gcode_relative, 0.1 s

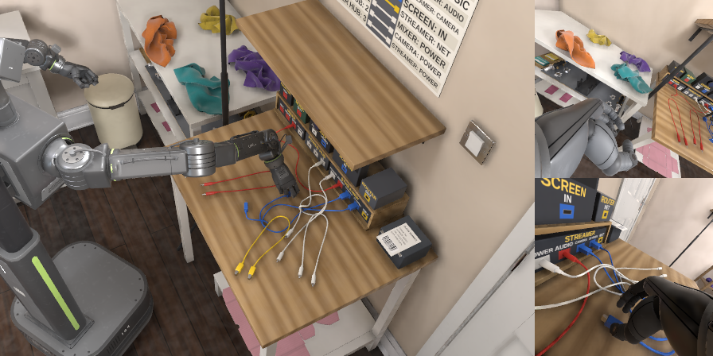R 527 -619 39, 22 -13 -97, -52 -86 0, 23, tips 12 21 104, 20 57 105, 5 57 106, -8 34 55, -18 33 50. L 430 122 191, -21 -86 -47, -91 0 41, 9, tips 14 -24 91, 14 -56 92, 5 -37 62, -8 -34 55, -18 -33 50. Base. Camera -426 -1035 1395, 55 29 -78, 52 -86 4

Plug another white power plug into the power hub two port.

T1 G91 G1 X0.0 Y0.0 Z0.0 A0.0 B0.0 C0.0 S23.6
T2 G91 G1 X0.0 Y0.0 Z0.0 A0.0 B0.0 C0.0 S9.4
